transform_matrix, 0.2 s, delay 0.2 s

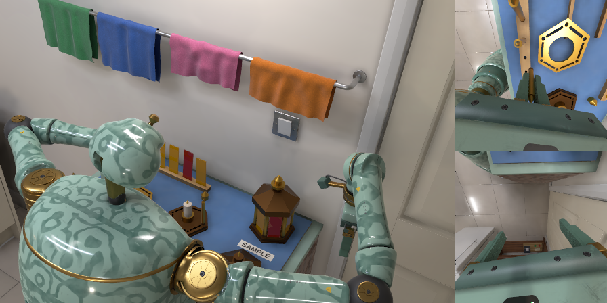R 410 -433 274, 0 -1 -100, 98 20 0, 110. L 335 253 116, 0 0 -100, 97 -26 0, 11. Base. Camera -446 -561 1119, 70 39 -60, 52 -86 4
right matrix: -0.200 0.980 0.001 0.410 0.980 0.200 -0.009 -0.433 -0.009 -0.001 -1.000 0.274; gripper: 0.110
left matrix: 0.261 0.965 -0.004 0.335 0.965 -0.261 -0.003 0.253 -0.004 -0.003 -1.000 0.116; gripper: 0.011
base: 0.000 0.000 0.000

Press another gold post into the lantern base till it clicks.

right matrix: -0.200 0.980 0.000 0.410 0.980 0.200 -0.008 -0.434 -0.008 -0.001 -1.000 0.274
left matrix: 0.254 0.967 -0.002 0.396 0.967 -0.254 -0.002 0.176 -0.003 -0.001 -1.000 0.149; gripper: 0.000
